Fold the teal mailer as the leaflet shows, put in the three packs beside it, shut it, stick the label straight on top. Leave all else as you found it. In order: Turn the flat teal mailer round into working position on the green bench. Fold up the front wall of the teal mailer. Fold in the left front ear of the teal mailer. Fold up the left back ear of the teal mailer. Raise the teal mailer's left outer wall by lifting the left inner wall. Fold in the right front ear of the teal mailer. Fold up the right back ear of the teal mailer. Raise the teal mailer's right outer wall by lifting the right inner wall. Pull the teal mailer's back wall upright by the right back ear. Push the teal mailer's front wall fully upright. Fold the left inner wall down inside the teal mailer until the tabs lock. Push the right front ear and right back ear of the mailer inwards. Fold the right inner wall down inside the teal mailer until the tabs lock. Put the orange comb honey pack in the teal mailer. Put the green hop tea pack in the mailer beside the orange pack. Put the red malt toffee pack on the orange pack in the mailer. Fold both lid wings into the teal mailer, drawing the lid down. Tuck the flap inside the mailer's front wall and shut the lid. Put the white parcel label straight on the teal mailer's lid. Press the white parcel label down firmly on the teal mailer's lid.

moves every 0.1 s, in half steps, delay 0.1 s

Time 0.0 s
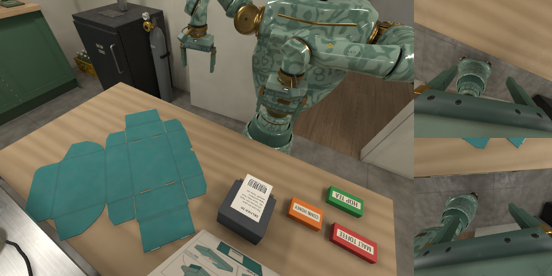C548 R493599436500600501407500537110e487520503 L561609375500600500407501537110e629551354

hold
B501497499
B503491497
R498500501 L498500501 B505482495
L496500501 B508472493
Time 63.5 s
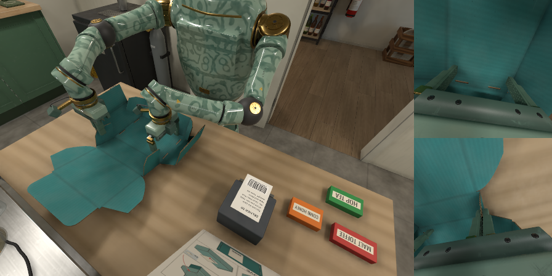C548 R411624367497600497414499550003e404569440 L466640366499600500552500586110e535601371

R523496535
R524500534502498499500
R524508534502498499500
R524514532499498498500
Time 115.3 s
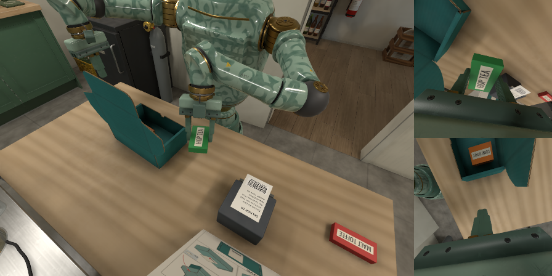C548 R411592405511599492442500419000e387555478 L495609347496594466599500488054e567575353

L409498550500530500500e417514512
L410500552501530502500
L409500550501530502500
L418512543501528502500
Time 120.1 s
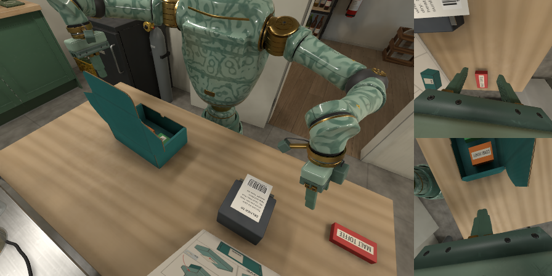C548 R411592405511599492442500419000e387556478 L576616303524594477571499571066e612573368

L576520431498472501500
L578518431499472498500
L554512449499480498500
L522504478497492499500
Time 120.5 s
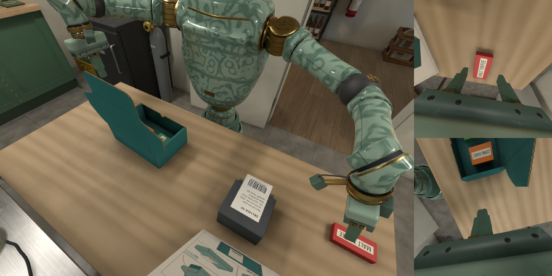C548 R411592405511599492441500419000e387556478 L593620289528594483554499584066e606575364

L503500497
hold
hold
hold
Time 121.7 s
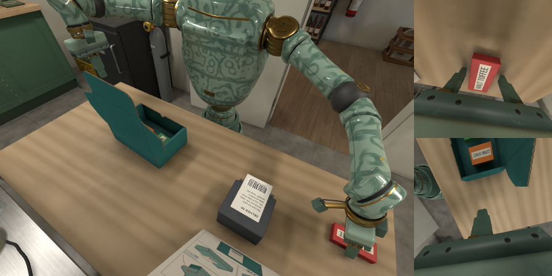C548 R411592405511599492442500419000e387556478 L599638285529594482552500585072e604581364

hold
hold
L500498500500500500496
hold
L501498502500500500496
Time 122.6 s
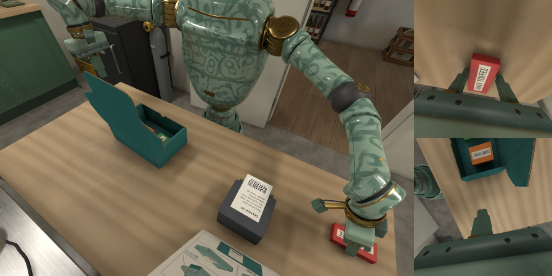C548 R411592405511599492442500419000e387556478 L599638286529594482552500585060e604582364

hold
L501498502500500500496
hold
L500500500500500500496
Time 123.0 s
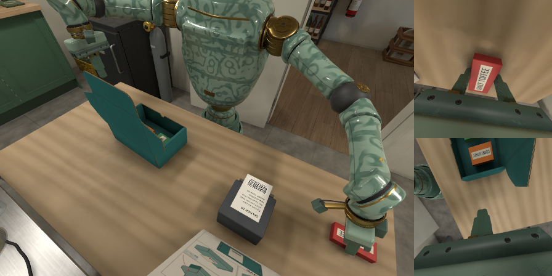C548 R411592405511599492442500419000e387556478 L599638285529594482552500585052e604582364

hold
L500500500500500500496
hold
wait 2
L496458512500502500500
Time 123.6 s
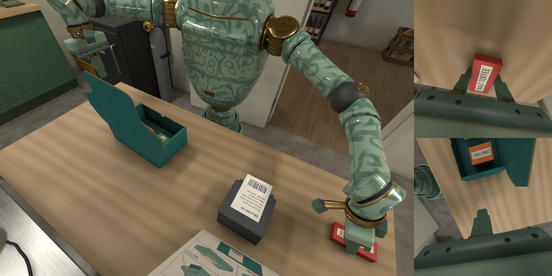C548 R411592405511599492442500419000e387556478 L599638285529594482552500585049e603582364

L486418526500504500500
L465416540498510501500
L443438549500516500500
L429458556502522499500
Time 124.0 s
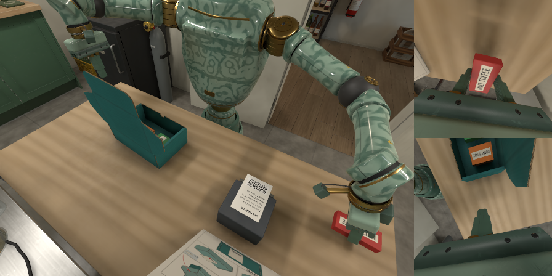C548 R411592405511599492442500419000e387555478 L595626290529594480556500583049e609577366

L420468562503526501500
L417472565501526502500
L415472565500526500500
L415472565502528499500
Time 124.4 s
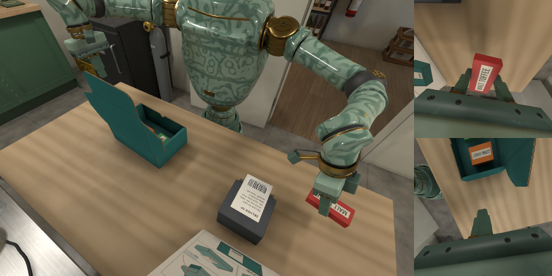C548 R411592405512599492442500419000e387556478 L578618303525594476570500572049e613575369

L414472564503528501500
L414474564501528502500
L413474562500528500500
L410478559500528500500
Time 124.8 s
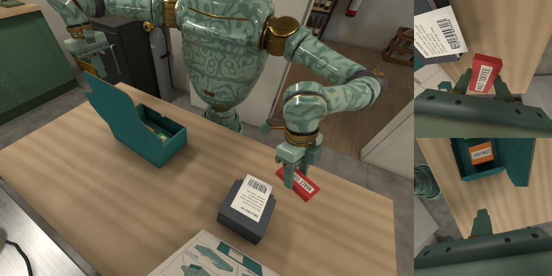C548 R411592405511599492442500419000e387556478 L560613317519594471583500556049e611574367

L406484554500528500500
L403490549502528499500
L401494543503526501500
L398496542501526502500
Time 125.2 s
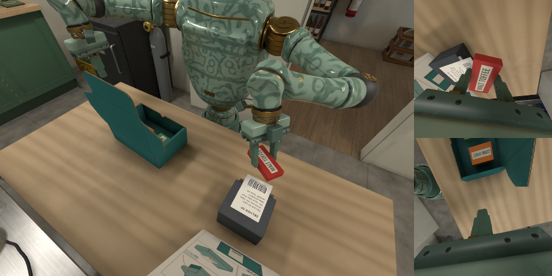C548 R411592405511599492442500419000e387555478 L540610329513594468593499537049e601574361

L398496542498528501500
L400496541500528500500
L402496540501528502500
L402496542501528502500
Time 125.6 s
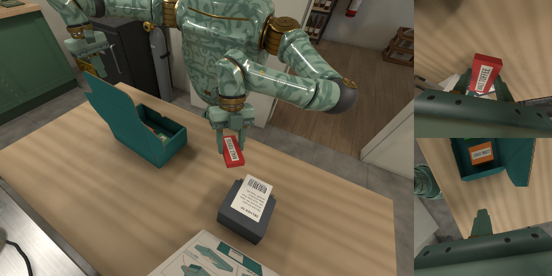C548 R411592405511599492442500419000e387555478 L517609337507594466599499517049e583574355

L401496543500528500500e411512493
L401498545498526501500
L404498548499526503500
L408496551501528502500
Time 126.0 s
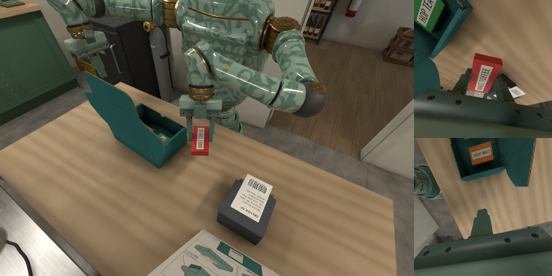C548 R411592405511599492442500419000e387556478 L495609347500594466600499496049e564576353

L409498555501528502500e415514517
L410498557501528502500e415518523
L410498559501528502500
L410498559498526501500e421500527
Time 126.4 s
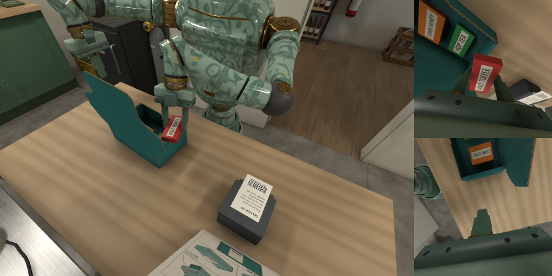C548 R411592405511599492442500419000e387555478 L475609358492594467597500476049e545578357

L410498557498526501500e421500534
L409500555501528502500e423510541
L412506552501528502500e430522548
L424530532499526503500
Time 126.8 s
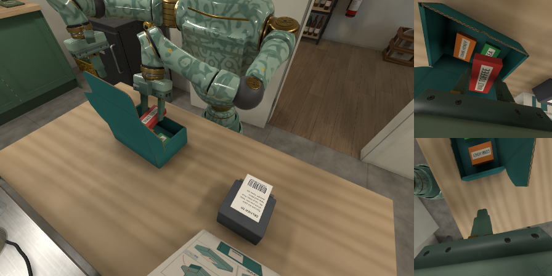C548 R411592405511599492442500419000e387556478 L455609371486594470590499456049e527579365

L443556511499522504500
L468576498499514503500
L490580495499506503500
L499564498
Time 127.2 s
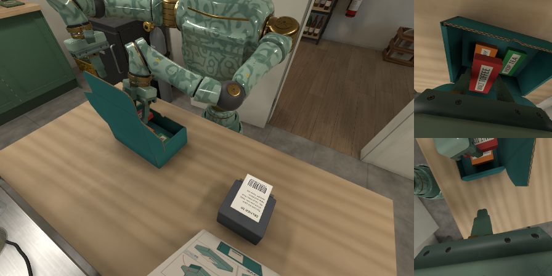C548 R411592405511599492442500419000e387556478 L441620375481594472582499442049e519589374

L502542499
L502520499
hold
hold
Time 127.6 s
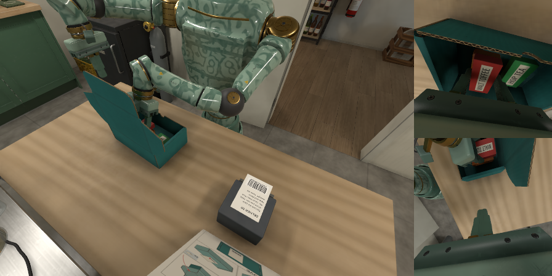C548 R411592405511599492442500419000e387556478 L441630375480594472581500442049e520596376

hold
L502498499500500500517
hold
hold
hold
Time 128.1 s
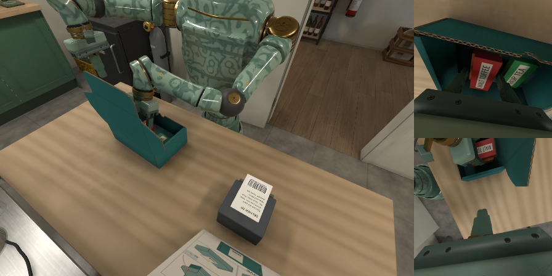C548 R411592405512599492441500419000e387556478 L441630375480594472581500442066e521596376

L501484502
L501458502
L503442503502496499500
L508440504504488501500
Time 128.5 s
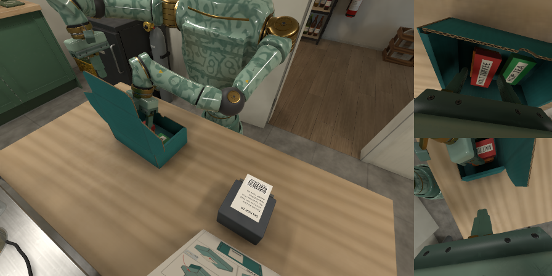C548 R411592405512599492442500419000e387556478 L441626375480594472581500442066e520594375

L513448506507480502500
L519454506508472504500
L524458502510468503500e506466485
L528464497510468503500
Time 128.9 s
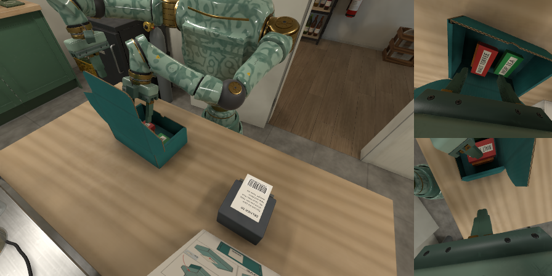C548 R411592405512599492442500419000e387556478 L444614376482595473589504454066e519585372

L533468491510470503500
L537474485510470503500
L538476481510468503500
L540478480511468502500
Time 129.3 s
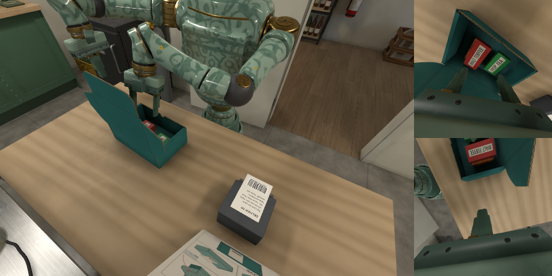C548 R411592405512599492441500419000e387555478 L451607374485596476597509477066e524578367

L540478480511468502500
L540476480510468503500
L540476480510468503500
L542478479510470503500
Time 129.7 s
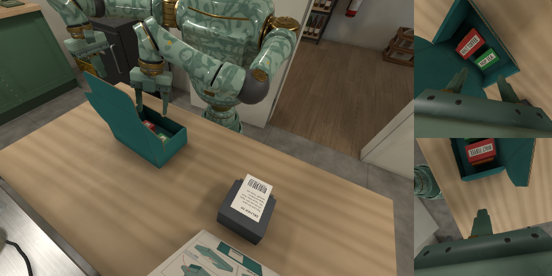C548 R411592405512599492442500419000e387555478 L459603369488597481599513503066e532571361

L540478480510470503500
L540476480509468501500e535478486
L531482485507476502500e530484490
L514492493504490501500e513492495
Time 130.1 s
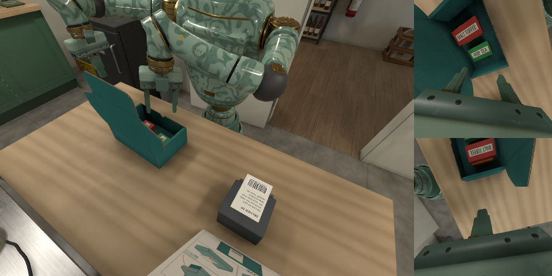C548 R411592405512599492442500419000e387556478 L468598364490598485595514527066e540566357

L504498499
hold
hold
B496500495
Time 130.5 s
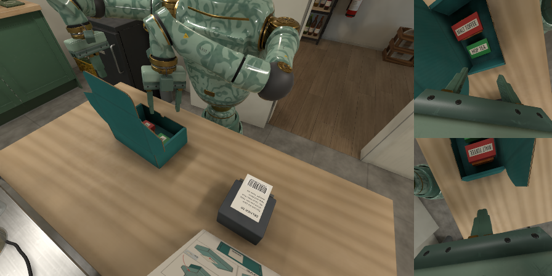C548 R411592405512599492441500419000e387556478 L470597363490599486594514532066e542565357

B485502483
B475504471
B474504469
B484502481
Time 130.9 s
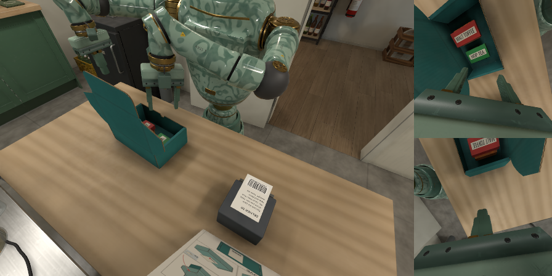C548 R411592415511599492438501422000e391555489 L468597370490599487595514527066e540565361

hold
hold
hold
hold
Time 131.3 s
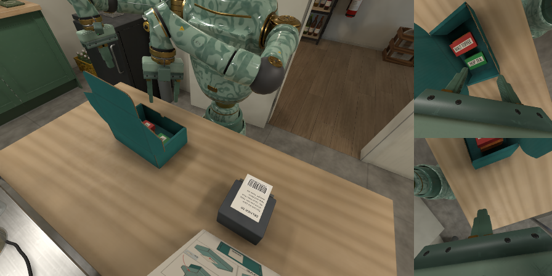C548 R411592422511599491435500424000e394556497 L467597375489599487596514524066e539565363

hold
hold
hold
hold
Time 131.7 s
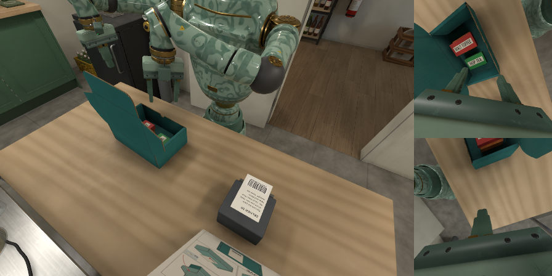C548 R411592422511599491435500424000e394555497 L467597376489599487596514524066e539565363

hold
R505488465498498501534 L505486473504488501468
R506476426498496501500 L511472445510476503500
R507470411499496503500 L513468432512470504500
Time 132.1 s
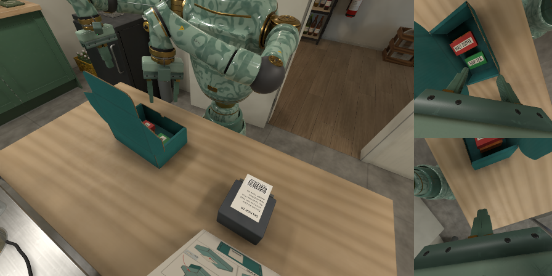C548 R411591419511599490436500424012e394555494 L467596374489599488595514528049e539564363

R508470413497496503500 L513468434511470502500
R507470415497496503500 L511468439510470503500
R507472415497496503500 L511468439510470503500
R506472413497496503500 L512468437510472503500
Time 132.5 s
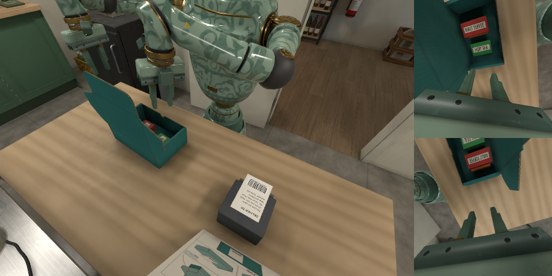C548 R413584400510599490438498421034e400551475 L470589359489599494586513550034e543559362

R502474415497496503500 L511468435510472503500
R487490420495496504500 L508472438510470503500
R474508431495496504500 L502478440510470503500
R479512458 L486494441510472503500
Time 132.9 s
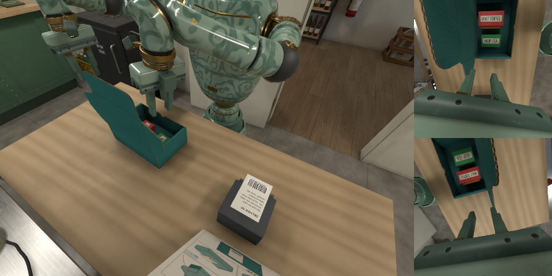C548 R413580381509599489441496419034e412548457 L472582345487599500572509568034e544554362

L475508447509474501500
L482510472504482501500
L494504494
R501498502500500500500
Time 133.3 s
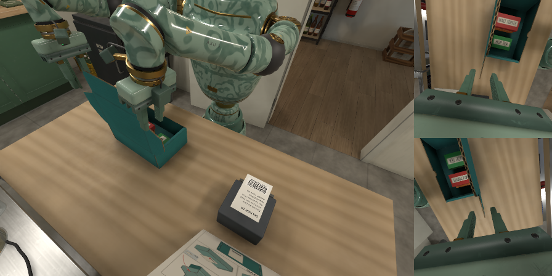C548 R410582376508599488442495419034e417549451 L469583334486599504558505581034e535552366

hold
hold
hold
hold
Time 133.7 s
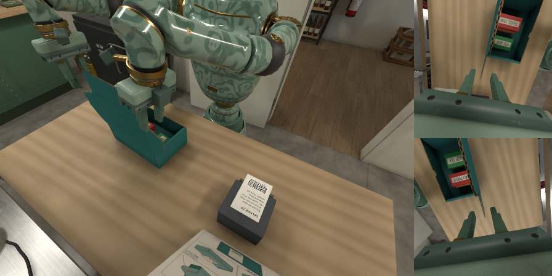C548 R410582376508599488442495419034e417549451 L469583334486599504558505581034e536553366

hold
R501496502
hold
hold
hold
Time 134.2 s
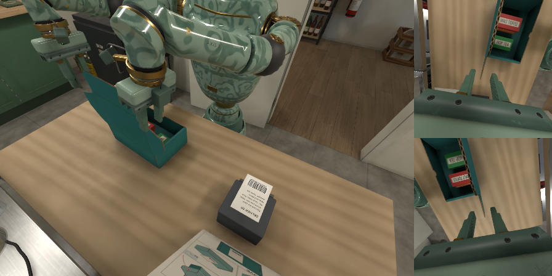C548 R410582376508599488442495419034e417549451 L469583334486599504558505581034e536553366

R501520502 L501520502
R503544501 L503540501
R502556499 L502552499
R503550501 L500550500
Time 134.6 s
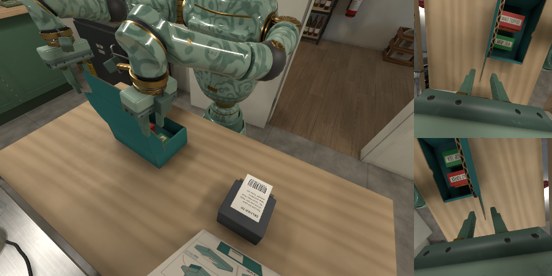C548 R410588376508599488442495419034e416552452 L469589334486599503558505581034e537556365

R501530504 L501530502
hold
hold
hold
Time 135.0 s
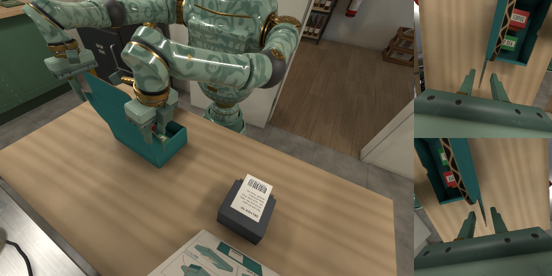C548 R410594376508599488442495419034e414556453 L469594334486599504558505581034e538560364

R500500500500500500466 L500500500500500500466
hold
L501498502
hold
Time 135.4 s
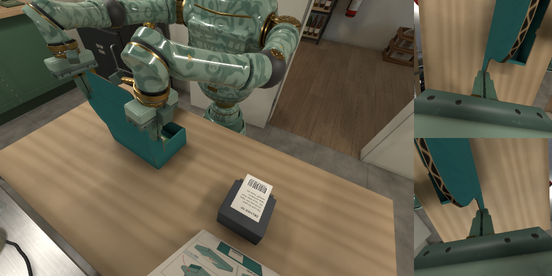C548 R410594376508599488442495419002e414556453 L469595334486599504558505581002e538560364

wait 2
R503498501500502500500 L501498502500498500500
R506498504500516500500 L504498505501484502500
R509498507498530501500 L506498511501470502500
R511498509498536501500 L506496513501464502500
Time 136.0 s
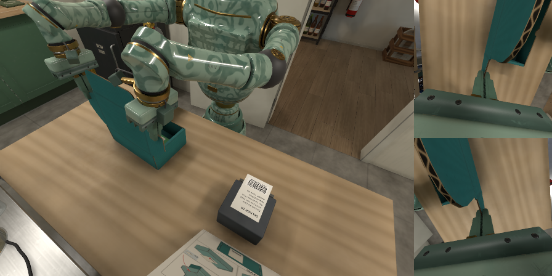C548 R410594376508599487438495422002e413556454 L469595335486599503554505584002e539560363

R511496509497536499500 L505496513501464502500
R511498509499538498500 L503498514503464501500
R513498508499538498500 L503498516503462501500
R513498508497538499500 L503498516503462501500
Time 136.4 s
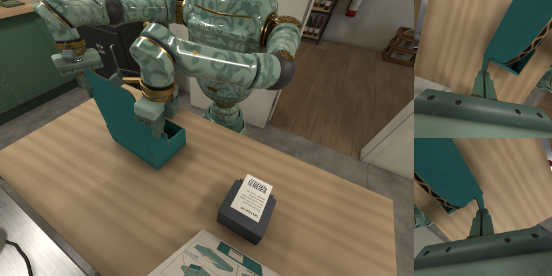C548 R412594378505599484419495442002e410555458 L470595337484599500529505595002e544560361

R515498507497536499500 L503498516501464502500
R515498507497536499500 L504498518501462502500
R515500507497538499500 L504498518501462502500
R516500509496538501500 L502500518501464502500
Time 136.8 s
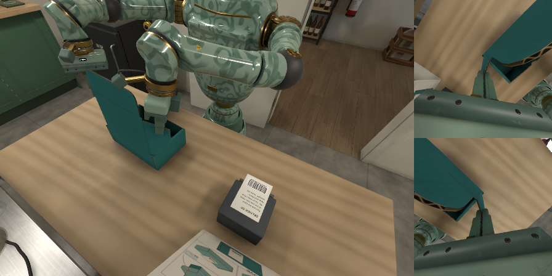C548 R415594380502598482406495467002e408553461 L471595340483598495501505600002e548559360

R516500509496536501500 L502500518501464504500
R518502509494536502500 L503500520499464504500
R518502509492536503500 L503500520498464505500
R518502509492536501500 L503502520498464507500
